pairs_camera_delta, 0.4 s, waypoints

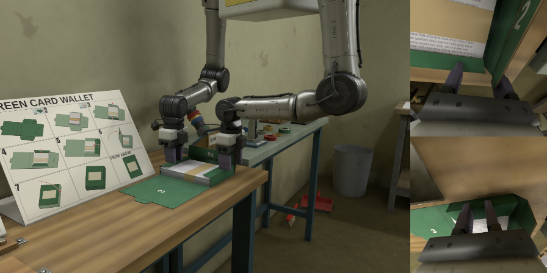R -105 71 1105, -1 97 23, 56 -18 81, 26. L 81 84 1050, 2 96 27, 56 -23 79, 59. Base. Camera 363, 1 -97 -23

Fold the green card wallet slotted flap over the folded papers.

R: position x=+1 y=+5 z=+2 rotation rx=-0.1 ry=+0.1 rz=+0.0 | L: position x=-2 y=+2 z=-9 rotation rx=+5.9 ry=+1.0 rz=-4.3 grip=-17 | base forward=+0 left=+0 turn_left=+0.0
